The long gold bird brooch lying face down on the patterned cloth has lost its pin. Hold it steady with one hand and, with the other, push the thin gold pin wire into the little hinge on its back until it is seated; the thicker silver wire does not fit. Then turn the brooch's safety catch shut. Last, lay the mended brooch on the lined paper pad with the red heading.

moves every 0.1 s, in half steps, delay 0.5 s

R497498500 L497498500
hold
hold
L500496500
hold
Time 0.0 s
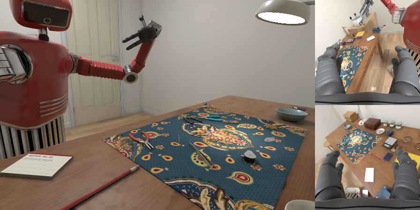C514 R430479313586550514500527404126t518426647i518574647m482574647r482426647e328513308 L479475463473532409414534538126t518574647i518426647m482426647r482574647e455522543

R500496500
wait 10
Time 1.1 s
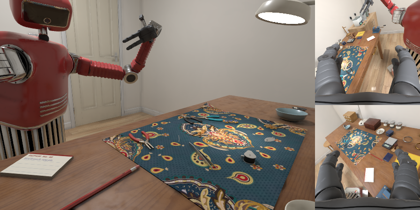C514 R430479313586549514500527404126t518426647i518574647m482574647r482426647e328513307 L479475463473532409414534538126t518574647i518426647m482426647r482574647e455522543

hold
hold
R499498501
R508502506500496500500t500504500i500496500m500496500r500504500 L501502496t500496500i500504500m500504500r500496500
R520508511497492500500t500507500i500493500m500493500r500507500 L506508492501498501500t500493500i500508500m500508500r500492500
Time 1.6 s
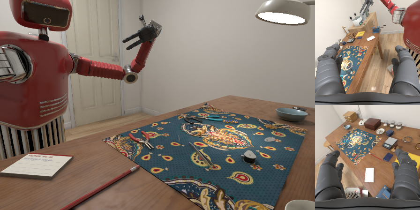C514 R430479313586549514500527404126t518426647i518574647m482574647r482426647e328513307 L479475463473532409414534538126t518574647i518426647m482426647r482574647e455522543

R541518521496486499500t500510500i500490500m500490500r500510500 L511516483501496504500t500490500i500510500m500510500r500490500
R559526531493480499500t500510500i500490500m500490500r500510500 L516524476501496504500t500490500i500510500m500510500r500490500
R575532538493474499500t500509500i500490500m500490500r500510500 L523534469503494506500t500491500i500510500m500510500r500490500
R588538545492470500500t500506500i500490500m500490500r500510500 L528542463501494507500t500493500i500510500m500510500r500490500
R590540548490470499500t500505500i500489500m500489500r500511500 L528542460501492507500t500495500i500511500m500511500r500489500
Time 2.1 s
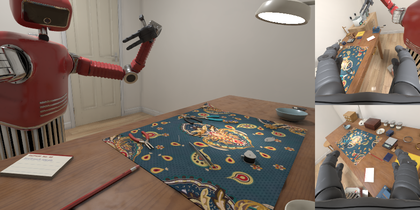C514 R431479314586550515502527404126t518429647i518571647m482571647r482429647e329513307 L480476463473533409414534538126t518572647i518429647m482429647r482571647e455522542

R593540551490468499500t500505500i500489500m500489500r500511500e571484469 L528544458503492508500t500495500i500511500m500511500r500489500
R592540550492468497500t500507499i500489498m500489498r500511498e579484472 L528542458504492507500t500494500i500511498m500511498r500489498
R593540548492468497500t500508500i500489494m500489494r500511494e585480475 L530544459504492507500t500493500i500511493m500511493r500489493
R592540547492470497500t500508500i500489489m500489489r500511489e586478479 L530544459501492507500t500492500i500511489m500511489r500489489
R590538548492468500500t500508497i500490486m500490486r500510486e595478482 L530544459501492507500t500491497i500511486m500511486r500489486
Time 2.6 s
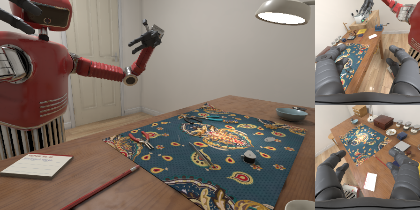C514 R450488324581551530522520405097t518443647i518555647m482555647r482445647e341510300 L485484455476532409410529534096t518557647i518445647m482445647r482555647e455527539

R590538548492468500500t500509493i500490489m500490489r500510489 L530544459501492507500t500491493i500510490m500510490r500490490
R592540550492470497500t500509490i500490494m500490494r500510494 L530544459504492507500t500491491i500510495m500510495r500490495
R590540548492470497500t500509488i500490498m500490498r500510498 L528542460504492507500t500491488i500510498m500510498r500490498
R590538548490470499500t500509491i500495500m500495500r500505500 L527542459503492508500t500491490i500506499m500506499r500494499
R592538547490470499500t500509494i500495500m500495500r500505500 L528542460501492507500t500491494i500505500m500505500r500495500
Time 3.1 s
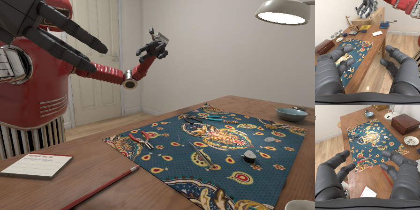C514 R474499337570553548549512414067t518454647i518537639m482537639r482463639e364505294 L494497444480533408407521528067t518547647i518463638m482463638r482537638e456532533

R593538551492468497500t500508498i500496500m500496500r500504500e619490526 L530544459503492506500t500493497i500504500m500504500r500496500
R590540551492468497500t500508499e613490534 L530542459503492506500t500494499
R590542551492470497500 L528544458503492508500t500495500
R582548551492472500500t500504500 L530544459503492508500t500498500
R574548551493474499500t500499499i500498499m500498499r500502499 L530544459504492507500t500496499i500504498m500504498r500496498
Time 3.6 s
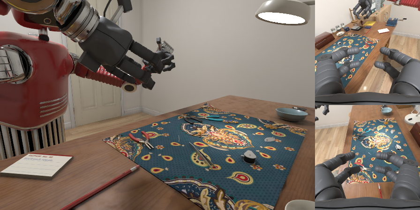C514 R496509349556557560570507429040t518468633i518524631m482524631r482476631e387502294 L501508434483535408404515523040t518532633i518476631m482476631r482524631e457535528

R564550550494476500500t500502498i500492497m500492497r500508497 L530542459503492506500t500499500i500500501m500500501r500500501
R557552548497478500500t500501500i500500501m500500501r500500501 L527540462501492507500t500499500i500501500m500501500r500499500
R551552548497480500500t500503499i500498499m500498499r500502499 L524536465501492507500t500498501i500498501m500498501r500502501
R545548545497482500500t500501501i500504501m500504501r500496501 L520530472503494506500
R533534533497486500500r500497501 L513518479503496503500
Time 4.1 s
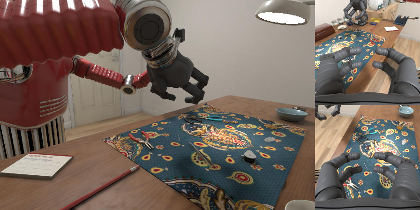C514 R521523364536562570588501453026t518479631i518520630m482520630r482480630e423502307 L510521422487536408402507516027t518523631i518480630m482480630r482520630e458537518

R518520518497492500500i500503501m500503501 L507508487
R508506508 L501502493
hold
hold
hold
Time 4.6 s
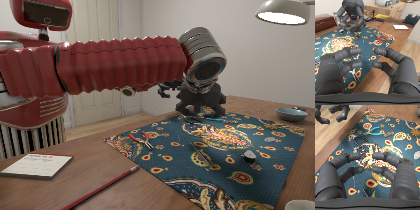C514 R534536376522564574596501471022t518480630i518518630m482518630r482482630e441506322 L517531414490537408401500511024t518520631i518480631m482480631r482520631e459538511

L499496501
hold
R497494500 L499494501
R497492500 L497492500
hold
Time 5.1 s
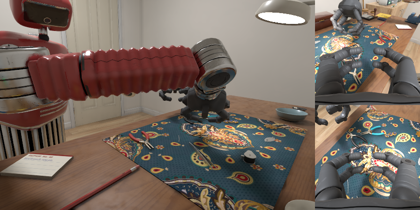C514 R536539378520564574596500473024t518480630i518520630m482520630r482480631e443507324 L518532412491537408400500510024t518520631i518480631m482480631r482520631e459538510

L497496500
hold
hold
R500502506
R504510513
